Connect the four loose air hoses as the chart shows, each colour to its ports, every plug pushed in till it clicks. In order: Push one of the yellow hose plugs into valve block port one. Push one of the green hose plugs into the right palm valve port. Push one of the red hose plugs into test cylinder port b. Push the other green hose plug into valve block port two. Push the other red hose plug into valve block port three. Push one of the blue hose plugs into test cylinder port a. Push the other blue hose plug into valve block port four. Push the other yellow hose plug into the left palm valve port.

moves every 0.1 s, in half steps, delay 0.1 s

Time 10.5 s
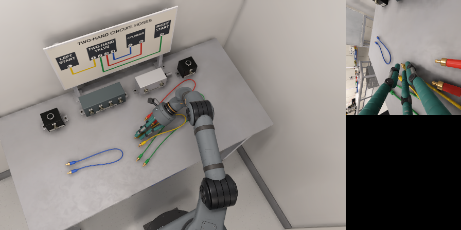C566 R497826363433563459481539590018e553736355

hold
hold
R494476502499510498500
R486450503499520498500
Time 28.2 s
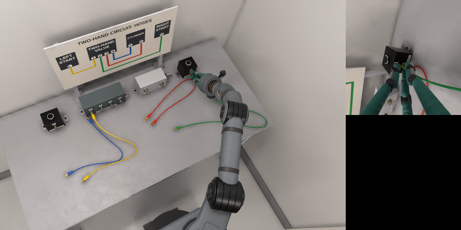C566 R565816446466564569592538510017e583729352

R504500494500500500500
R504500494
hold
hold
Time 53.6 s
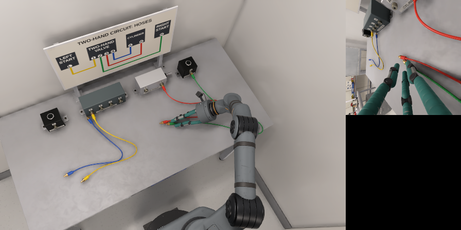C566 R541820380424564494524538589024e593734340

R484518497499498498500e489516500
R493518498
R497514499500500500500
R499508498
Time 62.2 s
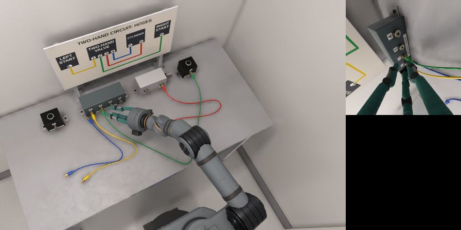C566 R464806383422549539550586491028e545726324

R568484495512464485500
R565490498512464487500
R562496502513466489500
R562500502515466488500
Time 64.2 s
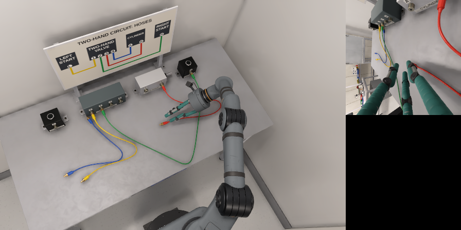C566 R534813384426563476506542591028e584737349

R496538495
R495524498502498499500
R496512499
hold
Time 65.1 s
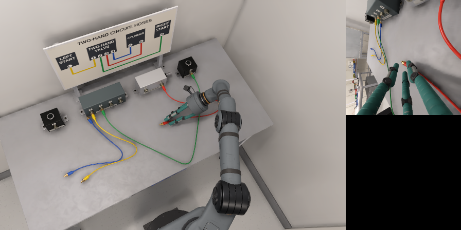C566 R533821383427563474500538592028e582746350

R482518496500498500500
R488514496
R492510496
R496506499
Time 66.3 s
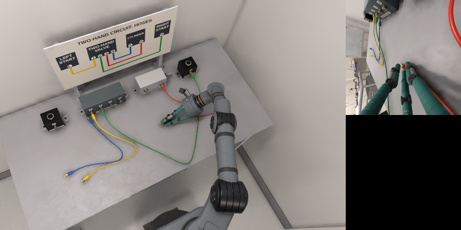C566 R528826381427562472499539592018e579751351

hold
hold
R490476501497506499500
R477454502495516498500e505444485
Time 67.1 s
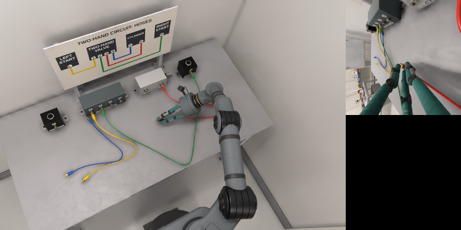C566 R521816381424563481516545588017e579737347

R453480498485534499500
R453484498487532498500
R453488499487532500500
R453492499485534501500
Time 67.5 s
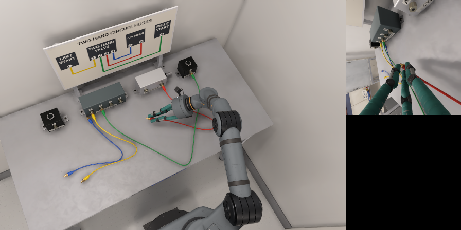C566 R510811381422562494538554575017e575727341

R454494497484534503500
R454494497486532503500
R455496499486532503500e473490471
R453498499487534505500e472498468
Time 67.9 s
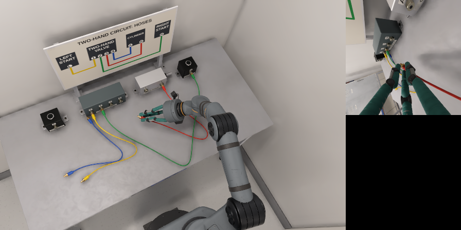C566 R500810381421561508554563556017e569722336

R455500499487534507500
R456500501487532507500
R452502502487532507500
R451504505488534508500
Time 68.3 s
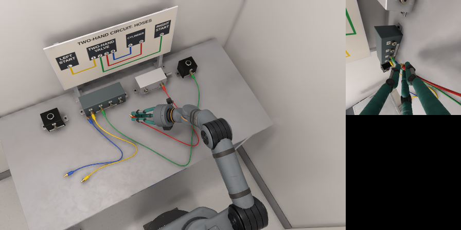C566 R490809381422559522562570534017e562722329

R449506505489534510500
R450508509491534510500
R448512516491534510500
R448518520493532509500
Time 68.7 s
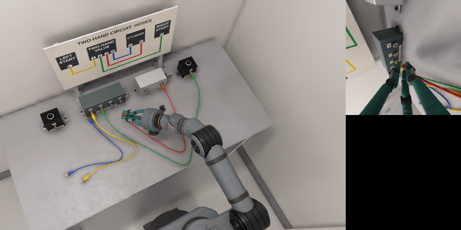C566 R480810382425556534563576514017e554725323

R455520524494528508500
R469520526496522508500
R480516522
R487510517
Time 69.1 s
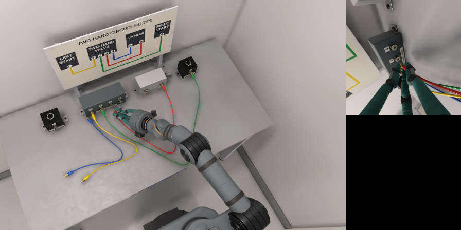C566 R470814386430554547559581495017e546733319

R495504510
hold
hold
hold
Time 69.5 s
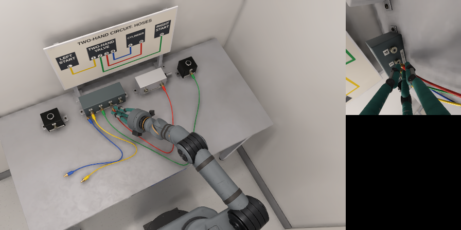C566 R468817389431553549558581493017e545736320

R496500508501502502500
R495500515
R494500513
R495498510
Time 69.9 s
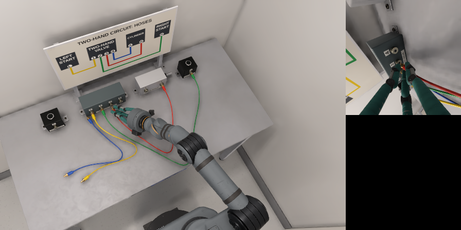C566 R467817390431553549557582493017e544737321

R495498510
R493498511502502499500
R491496516
R490496520503502501500
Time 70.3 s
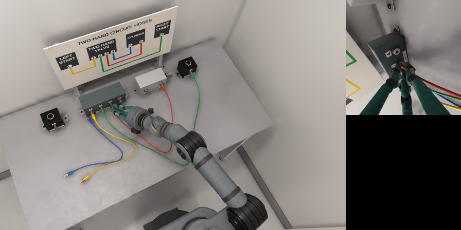C566 R466817392431553550558581493017e543737322

R489494523503502503500
R486492526
R486492528504504505500
hold
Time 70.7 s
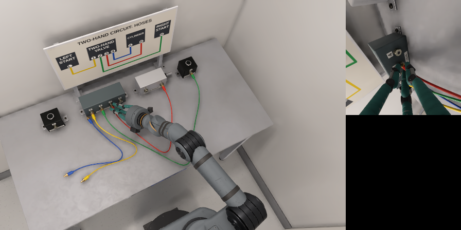C566 R466816393431553550558581493017e542738324

R495494515503502503500
R498498505501500502500
R502500499500500500500
R504500492
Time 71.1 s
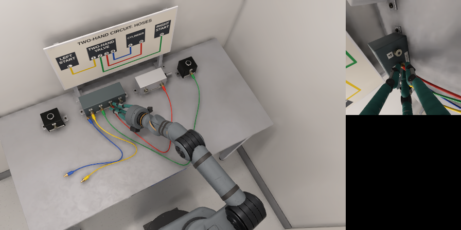C566 R465817394431553550558581493017e543737324

R504502492
hold
hold
R504502492497498499511
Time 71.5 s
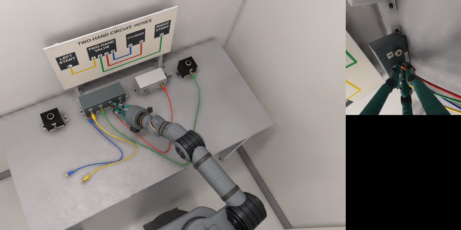C566 R465817394431552550557582493017e543738323

hold
hold
hold
hold
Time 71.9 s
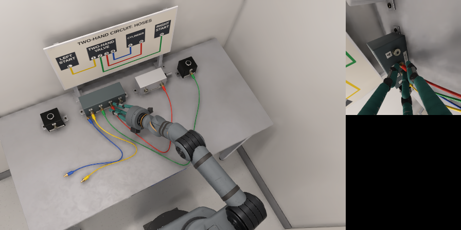C566 R466817393431553549558581493028e543737323

R501500502
hold
hold
hold
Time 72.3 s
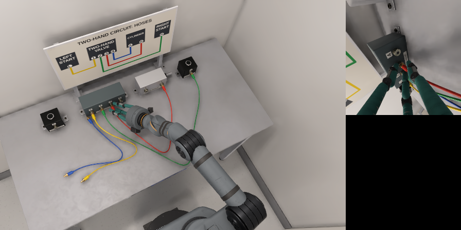C566 R466817393431553549558581493028e543737323

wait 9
R500498500
hold
hold
hold
hold
hold
hold
R503484490503500497496
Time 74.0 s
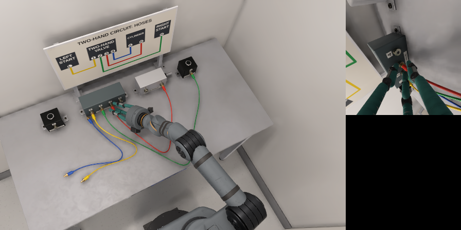C566 R466816393431553549558581493028e543737323

R506466481506498494500
R509456471507496491500
R506456464509496488500
R506464464509496488500
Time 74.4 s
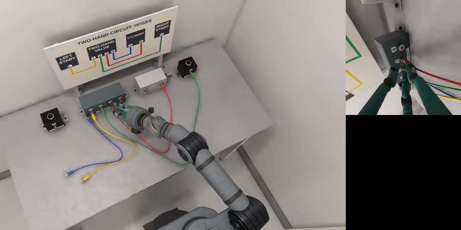C566 R467810389433554550561579497024e544731319

R503472467505496490500
R502478476504498492500
R502484480502498495500e500474483
R500492487e497484497
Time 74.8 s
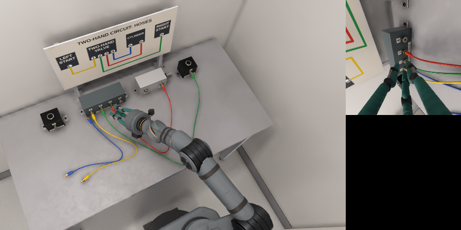C566 R468804383436557551567575502024e545724310

R499498496e497494503
hold
hold
hold
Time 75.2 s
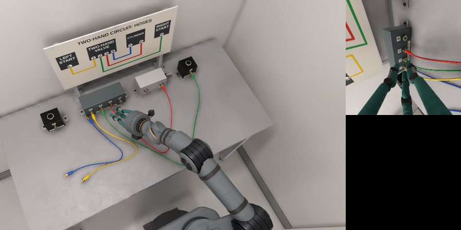C566 R468803381436557551568573502024e545721310

R499500498
R496504495501498497500
R494508489502496493500e487486507
R492510484501492491500e481476517
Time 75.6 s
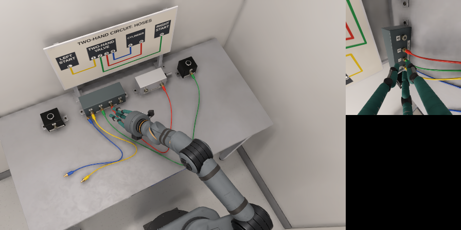C566 R468803380436558551569572504024e545722310

R489512481500490487500e475472519
R489514474501490485500e468466518
R490518465500488481500e465466514
R491518463501486478500e462464513
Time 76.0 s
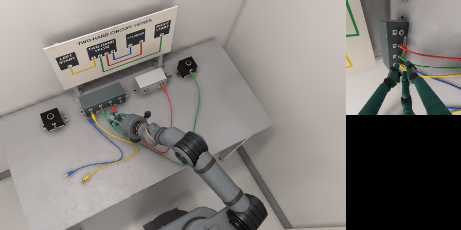C566 R466806374439564546575565509024e539715314

R496518459502484476500
R499518456502484476500
R502514451504484475500
R507512449504484475500
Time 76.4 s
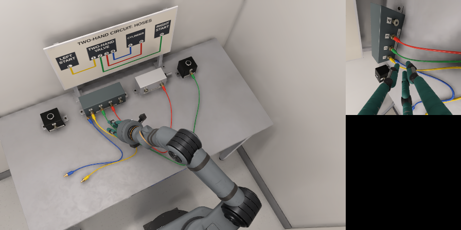C566 R465810365446573540584551520024e533709314

R511510452502484476500
R514510455502486476500
R515508459504488480500
R515506469504488482500
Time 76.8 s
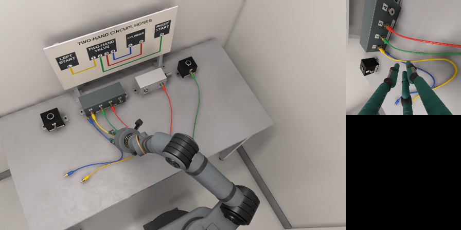C566 R467812355454581537588537530024e530705309

R513504476502492487500
R509502484501496491500
hold
R502500499499498498500
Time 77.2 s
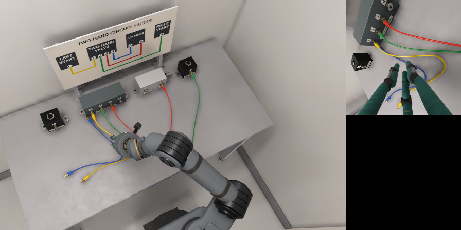C566 R469813349460585535589527536024e525700308

Re454472525
Re450474526
hold
R492514494500500500500
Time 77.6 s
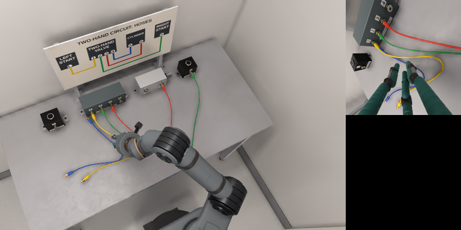C566 R470812349460585535589527537024e521697311

R501532497
R505542496
R501546497
R497540497
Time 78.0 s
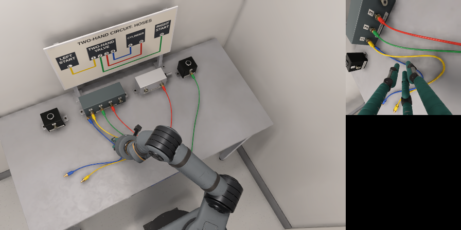C566 R470819349460585535589527537024e516701313

R499528496
R501516497
R500508500
hold
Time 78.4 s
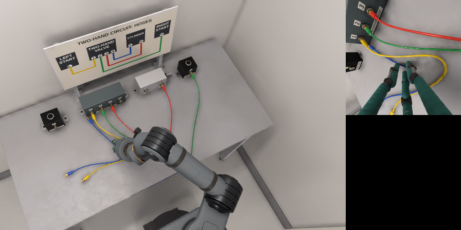C566 R470825348460585535589527537024e513707314

hold
R500502500502502499476
hold
R500502500499500498500
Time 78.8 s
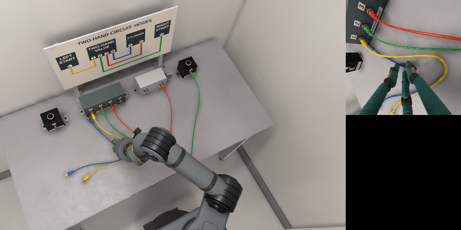C566 R469826348461584536589526536022e513707314

R501502502
hold
hold
hold
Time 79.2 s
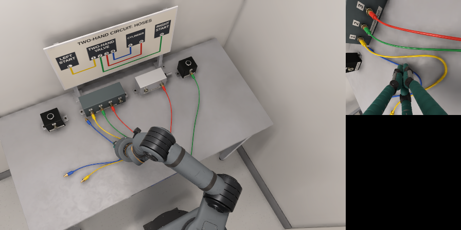C566 R469826349461585536590526536003e512707314

hold
hold
hold
hold
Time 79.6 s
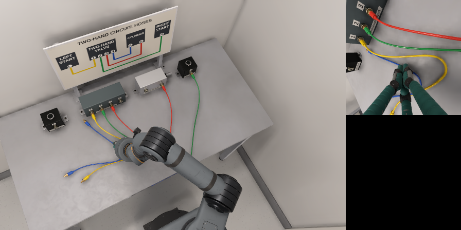C566 R469826349461585536590526536003e512707314

hold
hold
hold
hold
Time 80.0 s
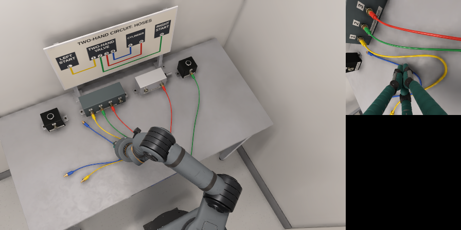C566 R469826349461585536590526536003e512707314

hold
hold
hold
hold
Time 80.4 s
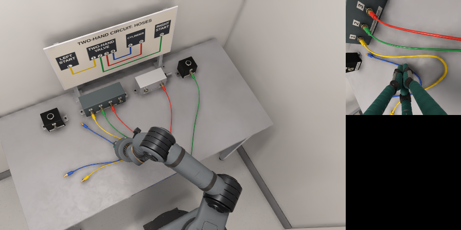C566 R469826349461585536590526536003e512707314

hold
hold
hold
hold
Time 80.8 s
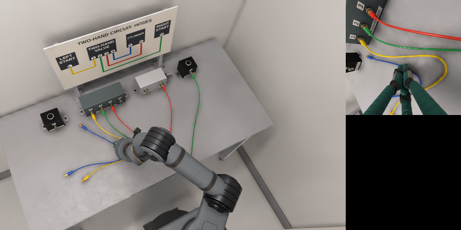C566 R469826349461585536590526536003e512707314

hold
hold
hold
hold
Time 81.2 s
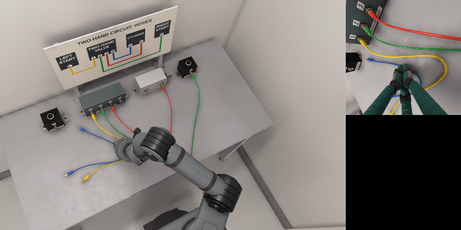C566 R469826349461585536590526536003e512707314

hold
hold
hold
hold
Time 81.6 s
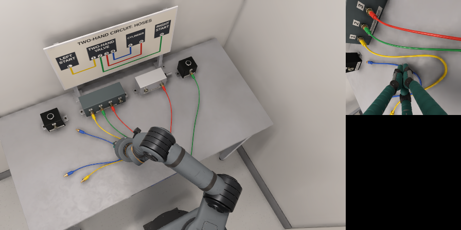C566 R469826349461585536590526536003e512707314

hold
hold
hold
hold
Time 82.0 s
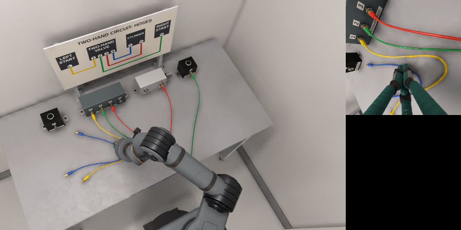C566 R469826349461585536590526536003e512707314

hold
hold
hold
hold
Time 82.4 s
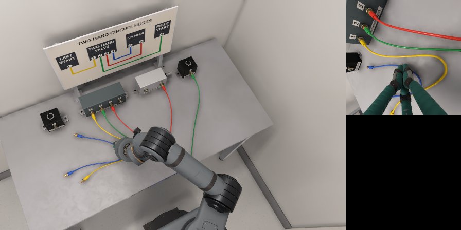C566 R469826349461585536590526536003e512707314

hold
hold
hold
hold
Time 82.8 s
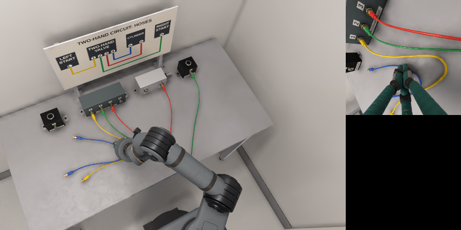C566 R469826349461585536590526536003e512707314

hold
hold
hold
hold
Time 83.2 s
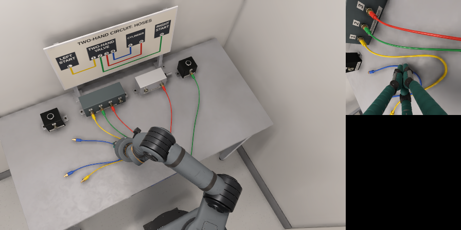C566 R469826349461585536590526536003e512707314

hold
hold
hold
hold
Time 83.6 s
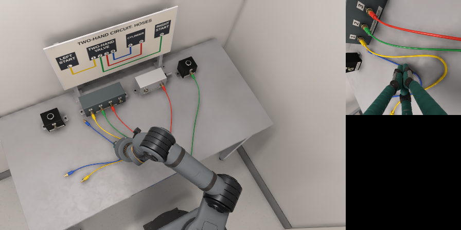C566 R469826349461585536590526536003e512707314

hold
hold
hold
hold
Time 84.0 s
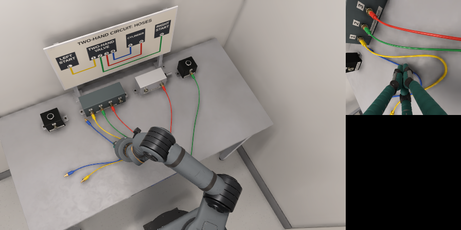C566 R469826349461585536590526536003e512707314

hold
hold
R500500500500500500512
hold
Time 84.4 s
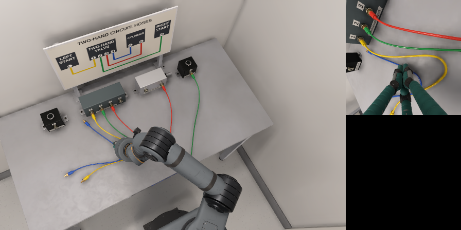C566 R469826349461585536590526536003e512707314

hold
R500502500
hold
R500502500
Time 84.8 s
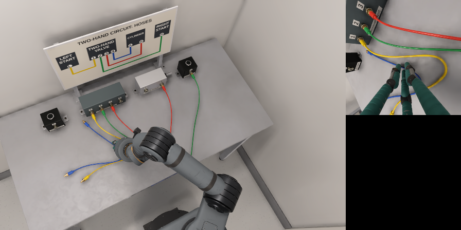C566 R469826349461585536590526536015e512707314

R500506500
hold
R500506500500500500500
hold
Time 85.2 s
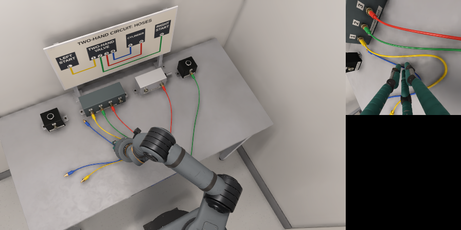C566 R469826348461585536589526536014e512707314

hold
R501506502500500500486
R501508502
hold
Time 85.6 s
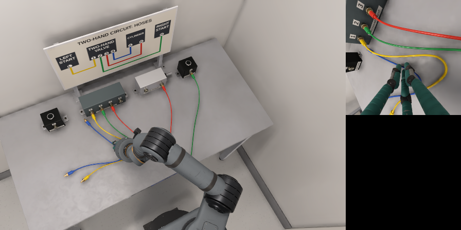C566 R469826348460585536589526537010e513707314

hold
hold
hold
R501502502
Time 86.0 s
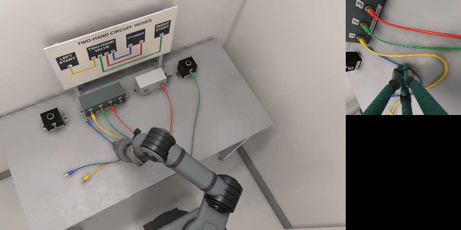C566 R469827348460585535589527537006e513708314

R490496489499496498500
R477490472500488500500
R470490456502484499500
R468496450500484500500
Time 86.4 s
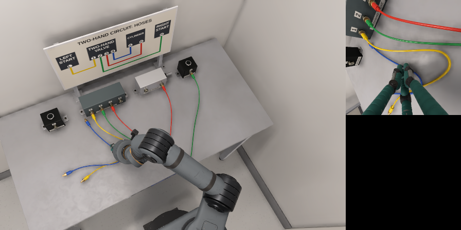C566 R466825344459585533587526541006e511707313

R470500457500486500500
R476502468500488500500
R483506476498490501500
R489510487
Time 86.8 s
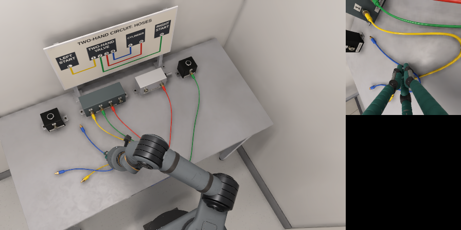C566 R460826335456585529583526550006e508706308

R496506495500498500500
hold
hold
hold
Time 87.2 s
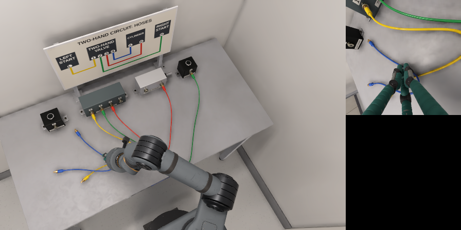C566 R459826334455585528582526551006e507707307

R501502502500500500522
hold
hold
R500502500
